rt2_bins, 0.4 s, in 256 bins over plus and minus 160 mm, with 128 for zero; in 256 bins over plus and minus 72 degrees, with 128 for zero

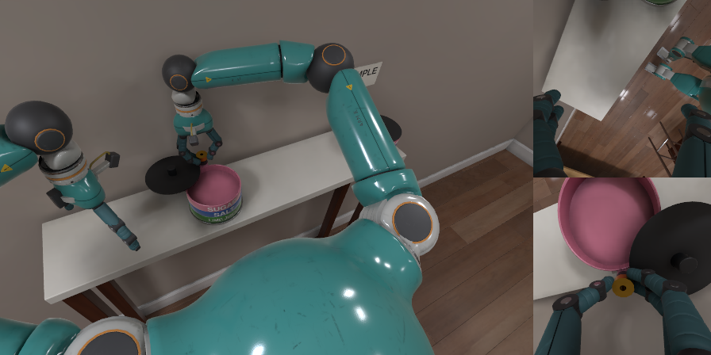R 512 -20 108, -3 -7 -100, 25 97 -8, 19, tips 0 -19 145, 12 14 146, -12 21 147. L 373 227 151, 0 1 -100, -87 -50 0, 126, tips 0 88 137, 12 -87 138, -12 -87 138. Base. Camera -36 116 651, 56 -35 -75, -47 -88 6

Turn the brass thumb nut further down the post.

0 127 130 135 128 129 129 197 128 121 129 128 133 129 128 135 129 128 128 128 128 128 128 0 128 128 128 128 128 128 128 128 128 128 128 128
